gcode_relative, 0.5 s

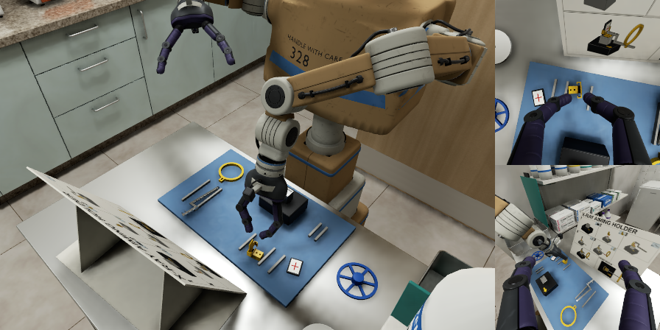R 412 -115 382, 57 66 -49, 72 -69 -10, 126, tips 0 -74 146, 0 74 147. L 483 125 95, 33 8 -94, 23 -97 0, 17, tips 0 17 146, 0 -17 147. Base. Camera 864 452 768, -53 -49 -69, -68 74 0

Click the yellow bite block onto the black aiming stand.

T1 G91 G1 X0.4 Y-0.2 Z-0.2
T2 G91 G1 X10.9 Y-4.7 Z-32.4 A-0.2 B-0.2 C0.0 S17.2
